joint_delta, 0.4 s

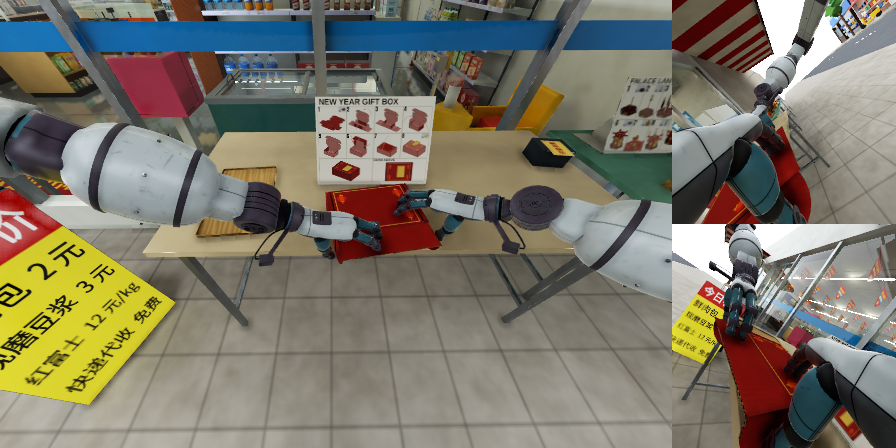R joints 82 75 -69 115 120 -23 -53, 655 -231 874, 25 38 -89, 46 76 46, 104, tips 21 -4 153, 30 120 154, 6 121 154. L joints 137 42 -133 123 58 5 14, 562 -42 879, 15 -40 -90, -1 91 -41, 105, tips 21 5 153, 30 -121 155, 6 -120 155. Torso joints 396. Base. Head 0 48. Camera 227 -1 1345, 67 0 -74, 0 -100 0

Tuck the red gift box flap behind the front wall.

R512496487496475486527485t500501500i500500500m502489501 L368566648527431378425499t500500500i500501500m500500500 B500500500
